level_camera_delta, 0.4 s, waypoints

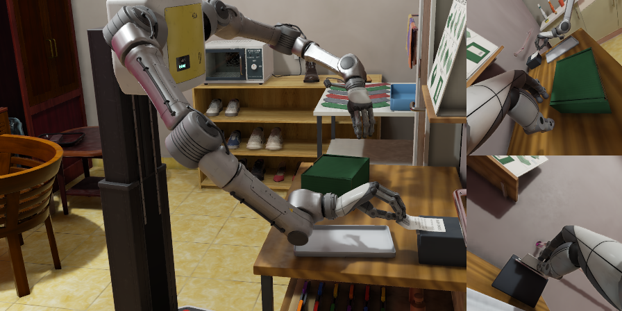R 368 573 1289, 83 50 -23, 49 -86 -13, 0, tips 18 45 134, 25 56 136, 6 57 136, -11 52 130. L 386 519 1838, 6 99 -9, -8 9 99, 45, tips 14 -21 135, 25 -82 135, 6 -82 136, -11 -83 132. Base. Camera 673, -2 30 95, 100 5 0

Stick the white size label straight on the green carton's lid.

R461443520499500496501t500508497i499493497m500496498r500501500 L500500500500500500501t500499500i500500500m500500500r500500500 B500500500
